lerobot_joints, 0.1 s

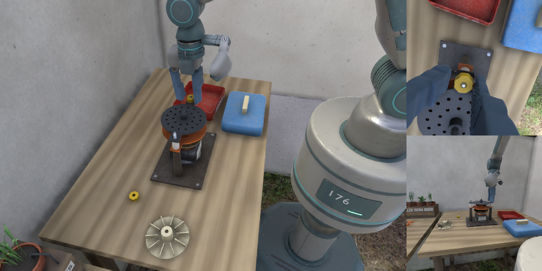R joints 71 25 107 0 52 -85, 190 -469 169, -2 7 -100, -23 97 7, 34. Torso joints 163. Base. Camera 711 -124 620, -61 -38 -69, -52 85 0
{"j1.pos": 71.4, "j2.pos": 24.8, "j3.pos": 107.5, "j4.pos": 0.5, "j5.pos": 51.5, "j6.pos": -85.0, "grip.pos": 38, "t1.pos": 162.9, "forward.pos": 0.0, "left.pos": 0.0, "turn_left.pos": 0.0}

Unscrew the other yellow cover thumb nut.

{"j1.pos": 71.5, "j2.pos": 24.8, "j3.pos": 107.5, "j4.pos": 2.9, "j5.pos": 50.9, "j6.pos": -57.2, "grip.pos": 38, "t1.pos": 162.9, "forward.pos": -0.1, "left.pos": -0.1, "turn_left.pos": 0.0}
